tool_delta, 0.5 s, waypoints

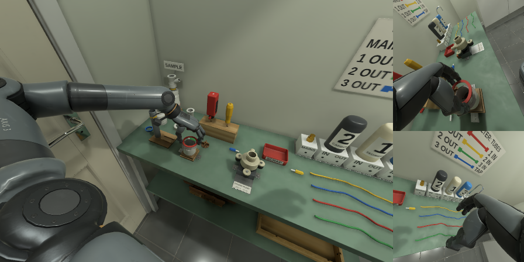R 442 252 161, 0 100 0, 85 0 52, 74, tips 17 1 123, 28 92 125, 6 92 124, -13 40 67. L -28 455 455, 0 100 -1, -100 0 1, 59, tips 17 -9 124, 27 -85 125, 6 -85 124, -14 -43 56. Base. Camera 545, 0 66 75, 100 0 0

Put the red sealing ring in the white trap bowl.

R500500500500500500499t500500500i500500500m500499500r500500499 L500504506500500500485t500489500i499506500m500505499r500500500
